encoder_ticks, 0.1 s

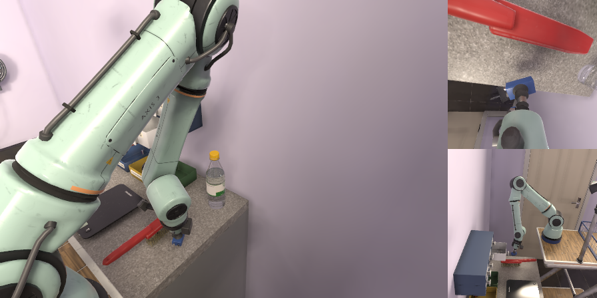R joints 6 49 30 143 30 -24 42, 571 37 58, 18 23 -96, 83 48 27, 0. Camera 306 -370 613, 65 56 -51, 64 -77 -2
2120,2601,2391,3670,2386,1779,2527,0

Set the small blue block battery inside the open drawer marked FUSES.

2092,2523,2388,3673,2427,1844,2535,0
